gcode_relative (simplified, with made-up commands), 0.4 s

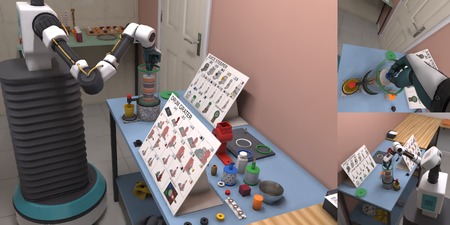R 454 -327 269, 0 0 -100, 65 76 0, 4, tips 15 37 124, 24 57 125, 6 56 125, -10 40 66, -21 39 60. Base. Camera -179 -1769 822, 41 79 -45, 89 -45 4

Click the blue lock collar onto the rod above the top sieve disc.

G91 G1 X-2.0 Y-0.3 Z-15.7 A0.0 B0.0 C0.0 S4.4
